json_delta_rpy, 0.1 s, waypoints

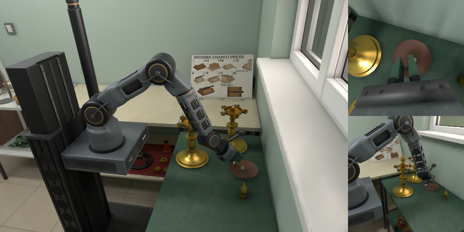R 617 99 75, 64 37 -68, 50 -86 0, 14. Base. Camera 579 -803 757, -22 85 -47, 97 22 -6

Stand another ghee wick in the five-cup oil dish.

{"arm": {"position": {"x": 3.7, "y": 15.4, "z": 44.4}, "rotation": {"roll": -0.1, "pitch": 0.0, "yaw": -1.2}, "grip": 0.11}, "base": {"forward": 0.2, "left": 0.0, "turn_left": 0.0}}
